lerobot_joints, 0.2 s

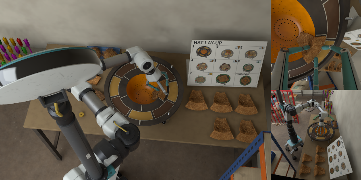R joints 96 -5 98 111 -102 -63 35, 214 -609 123, -29 -26 -92, -68 -62 39, 49, tips 0 -32 199, 26 16 198, -26 16 199. Torso joints 311. Base. Camera -358 68 1748, 37 -30 -88, -67 -75 -2
{"j1.pos": 95.8, "j2.pos": -5.0, "j3.pos": 97.7, "j4.pos": 111.4, "j5.pos": -102.3, "j6.pos": -63.1, "j7.pos": 35.5, "grip.pos": 28, "thumb_x.pos": 0.0, "thumb_y.pos": -32.5, "thumb_z.pos": 198.7, "index_x.pos": 26.0, "index_y.pos": 16.2, "index_z.pos": 198.5, "middle_x.pos": -25.8, "middle_y.pos": 15.7, "middle_z.pos": 198.5, "t1.pos": 310.7, "forward.pos": 0.0, "left.pos": 0.0, "turn_left.pos": 0.0}

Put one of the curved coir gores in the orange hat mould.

{"j1.pos": 95.3, "j2.pos": -4.9, "j3.pos": 98.3, "j4.pos": 111.4, "j5.pos": -101.5, "j6.pos": -62.6, "j7.pos": 35.3, "grip.pos": 27, "thumb_x.pos": 0.0, "thumb_y.pos": -32.5, "thumb_z.pos": 198.7, "index_x.pos": 26.0, "index_y.pos": 15.7, "index_z.pos": 198.5, "middle_x.pos": -25.8, "middle_y.pos": 15.8, "middle_z.pos": 198.5, "t1.pos": 310.7, "forward.pos": -0.1, "left.pos": 0.0, "turn_left.pos": 0.0}
